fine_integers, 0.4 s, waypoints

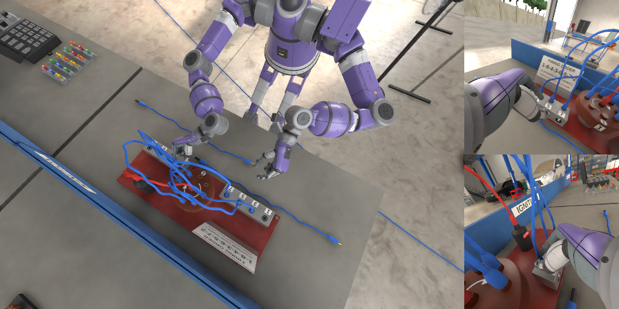R 706 -104 94, 71 12 -69, 17 -99 0, 1, tips 16 35 124, 16 59 125, 6 43 68, -10 41 61. L 599 182 168, 50 -50 -71, -71 -71 0, 13, tips 15 -28 124, 15 -67 125, 6 -44 74, -10 -40 66. Base. Camera 839 234 871, -32 -21 -92, -52 85 -1
70600,-10375,9448,-28214,-2403,-12002,150,1582,3452,12369,1628,5860,12525,625,4343,6822,-990,4069,6097,59887,18186,16818,24604,-10188,10216,1263,1525,-2752,12403,1490,-6676,12491,628,-4354,7406,-1031,-4020,6554,0,0,0

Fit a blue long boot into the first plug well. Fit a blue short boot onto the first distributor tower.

59046,-13198,11509,-29340,-4715,-10348,1292,1450,2662,12418,1486,6674,12521,627,4326,7473,-991,4127,6516,59088,19813,15606,25404,-11859,8615,1251,1560,-2731,12404,1471,-6640,12487,602,-4406,7382,-1037,-4098,6482,-5,-23,-4
